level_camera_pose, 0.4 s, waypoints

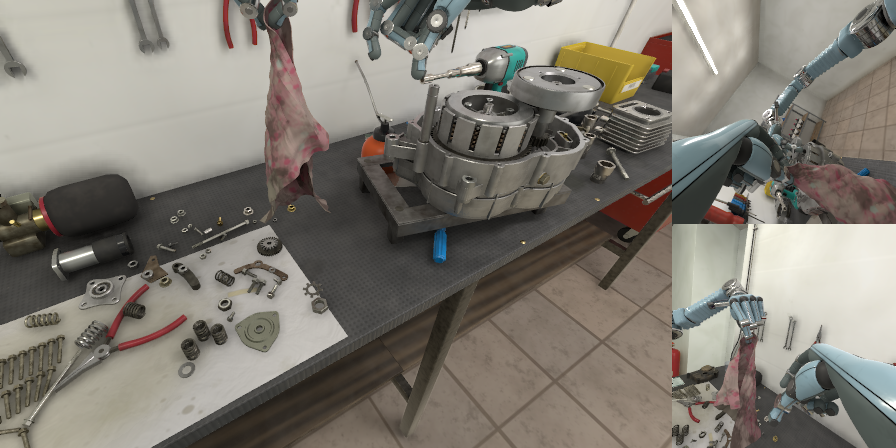R 77 126 457, -42 85 -32, -82 -21 53, 21, tips 17 58 128, 16 119 128, 7 70 82, -10 63 72, -21 61 63. L -66 71 414, 26 90 36, -97 26 5, 0, tips 15 -78 126, 19 -89 127, 7 -72 68, -10 -65 58, -22 -63 51. Head -19 41. Camera 1356, 0 66 75, 100 0 0
R519531364458585468418479553021t500500500i500500500m500500500r500500500l500500500 L483518354526590536403526505000t500500500i500500500m500500500r500500500l500500500 E500500

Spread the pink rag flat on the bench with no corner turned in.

R519531364458585468418479553019t499502501i500500499m500498499l501500500 L483518354526590536403525505000t502484493i502517492m500503499l501501500
